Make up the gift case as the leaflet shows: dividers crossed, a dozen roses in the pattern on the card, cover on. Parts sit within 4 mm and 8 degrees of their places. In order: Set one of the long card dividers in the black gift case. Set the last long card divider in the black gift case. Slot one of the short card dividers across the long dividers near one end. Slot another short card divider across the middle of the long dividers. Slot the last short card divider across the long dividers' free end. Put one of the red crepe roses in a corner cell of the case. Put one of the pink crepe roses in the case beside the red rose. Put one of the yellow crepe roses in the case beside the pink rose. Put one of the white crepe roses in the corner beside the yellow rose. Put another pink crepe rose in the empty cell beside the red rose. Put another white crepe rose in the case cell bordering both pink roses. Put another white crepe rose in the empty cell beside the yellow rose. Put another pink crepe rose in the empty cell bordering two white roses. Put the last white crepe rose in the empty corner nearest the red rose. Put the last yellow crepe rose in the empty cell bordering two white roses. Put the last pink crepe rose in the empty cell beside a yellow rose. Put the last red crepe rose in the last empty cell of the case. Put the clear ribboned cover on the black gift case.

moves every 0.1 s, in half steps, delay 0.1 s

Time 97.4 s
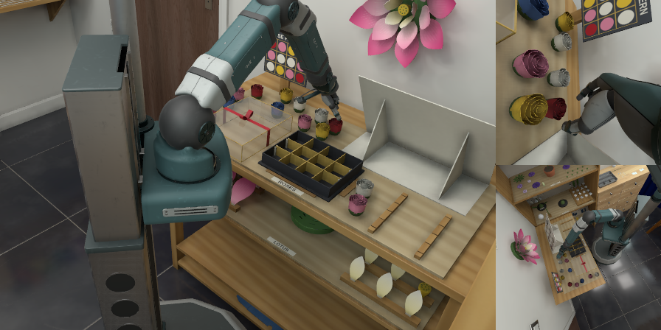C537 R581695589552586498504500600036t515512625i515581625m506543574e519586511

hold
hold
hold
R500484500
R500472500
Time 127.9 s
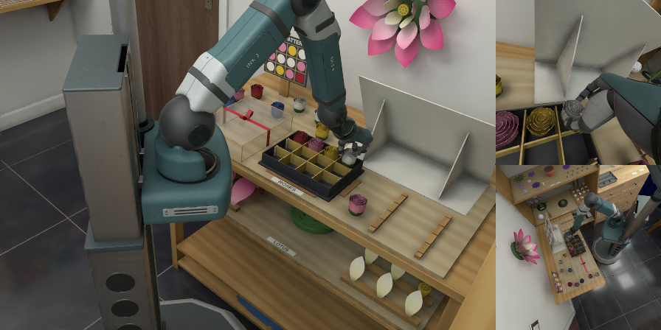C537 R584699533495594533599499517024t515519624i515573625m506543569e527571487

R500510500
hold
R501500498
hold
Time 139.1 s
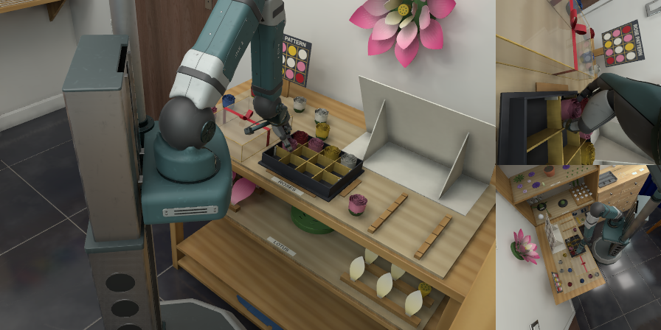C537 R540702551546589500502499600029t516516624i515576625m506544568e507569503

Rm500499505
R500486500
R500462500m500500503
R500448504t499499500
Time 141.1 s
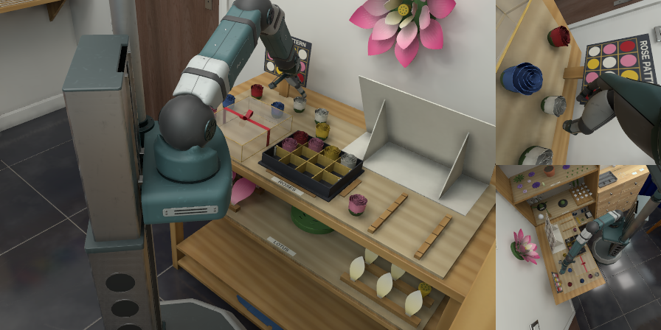C537 R553694624556582514475500597032t515514624i515579625m506543574e506594524

hold
hold
hold
hold
hold
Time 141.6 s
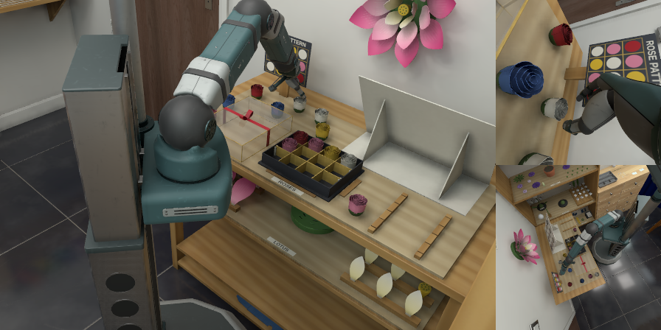C537 R553696625557581515475500597032t515514624i515579625m506543574e506598525

R499516497t500498500i500503500
R500532496502502501500
R502540497
R501536498
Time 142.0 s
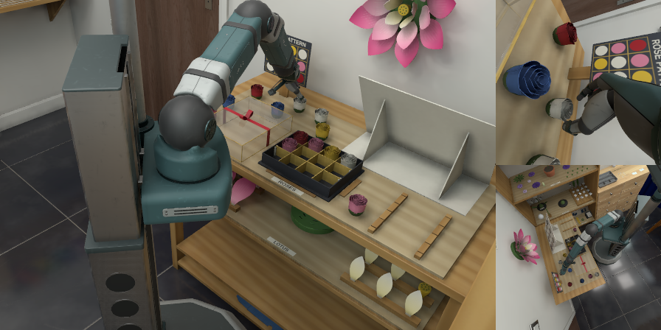C537 R553700625556581515475499597035t515512624i515581625m506543574e506600526

R500522500
R500508500
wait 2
Rt500506500i500495500
hold
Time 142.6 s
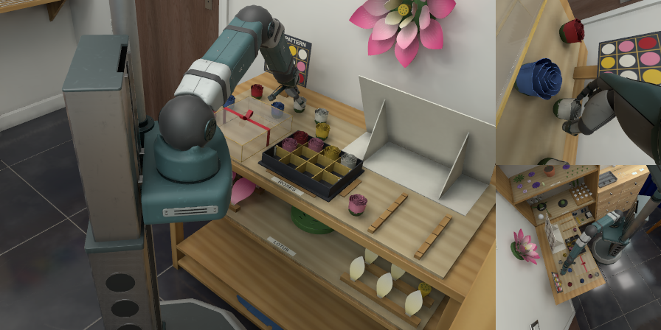C537 R553704624556581515475499597035t515512624i515582625m506543574e507604527

Ri500495500
Rt500504500i500495501
Rt501500500i500500501
Rt501503500i501497500m500500499
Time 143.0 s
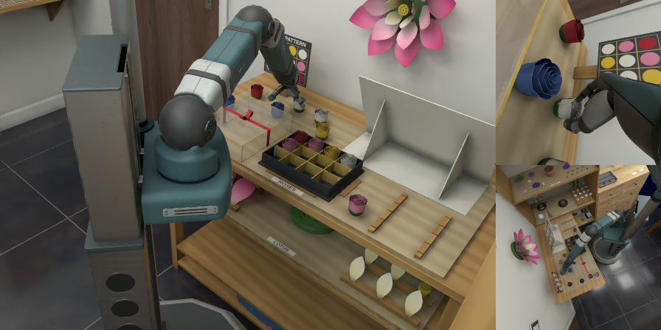C537 R553704624556581515475499597028t515517624i515577625m506543574e507603527

Rm500500497
Rt500505499i501495499
R498492499i500496499m500500497
R498474499m500500497
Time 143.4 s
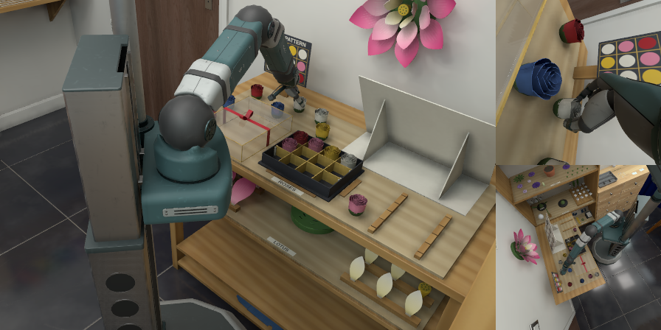C537 R553704625556581515475499597027t516518624i516575625m506543571e507603527

R500448500
R501424498
R500420484
R500438456500502500500
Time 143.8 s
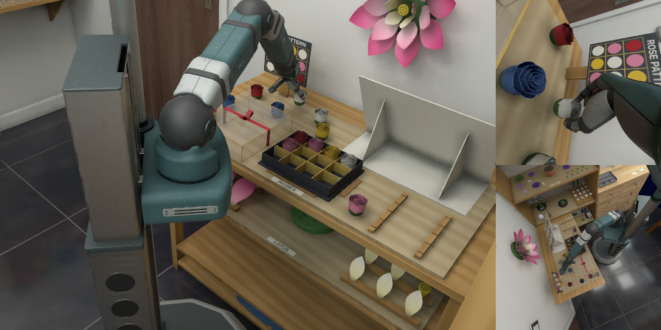C537 R553695625557581515475499597025t515519624i515575625m506543569e506597525

R500464426500504500500
R499484402500506500500
R499494388500508500500
R500498382498508499500
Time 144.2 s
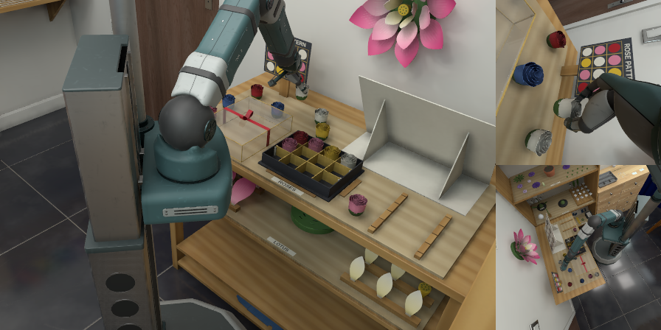C537 R552686611557581514478498598025t515519624i515575625m506543569e505582517

R500500382497508501500
R500500382497510501500
R500500382500510500500
R502498383500512500500
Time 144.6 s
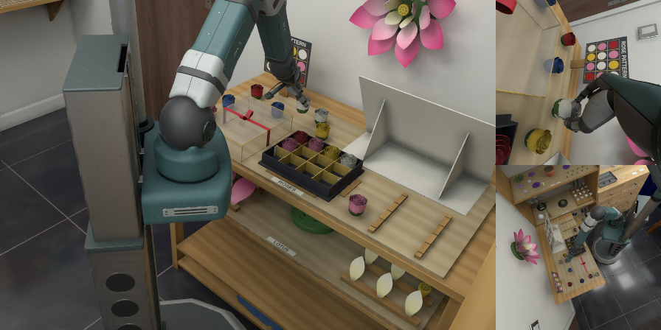C537 R551685587558581511484499599024t515520624i515574625m506543569e504570506

R502498383497512501500
R502500383497512501500
R502502383498514499500
R502502385500514500500
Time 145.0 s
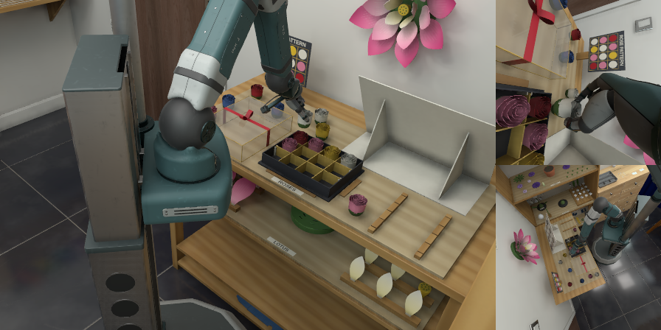C537 R551685562559581506492499600024t515520624i515574625m506543569e503562496

R502514406500512500500
R503536439498508499500t499502500i500497500
R504556470497504501500
R504572489
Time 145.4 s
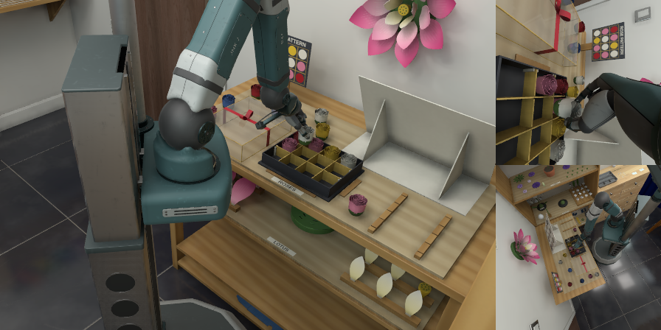C537 R550688543559581501500499600024t515520624i515574625m506543569e505560492

R503566495500502500500t500504500
R501550498i500497500
R500530500
hold
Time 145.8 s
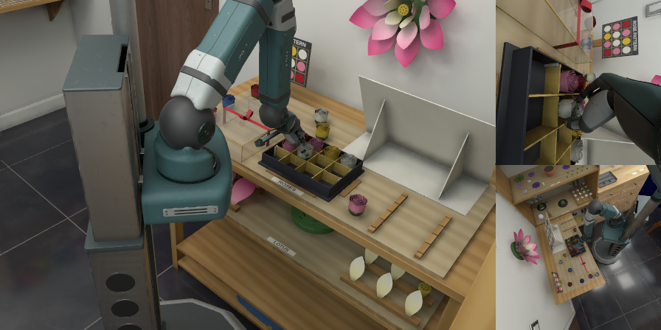C537 R551701542559581500501499600023t515520624i515574625m506543569e513570500

Ri501495500
hold
hold
hold
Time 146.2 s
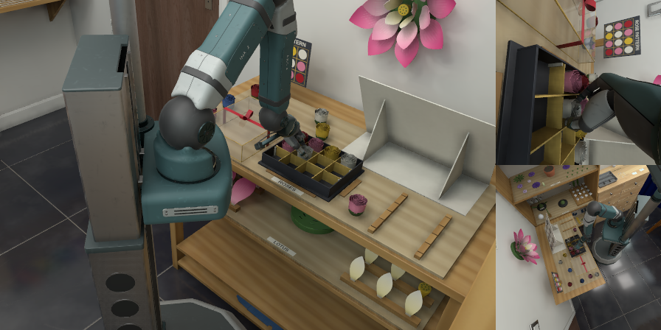C537 R551703542559581500501499600023t515520624i515573626m506543569e514571501

Ri500497499
Rt500501500i500499500
Rt500499500i500502500
Rt500497500i500504500
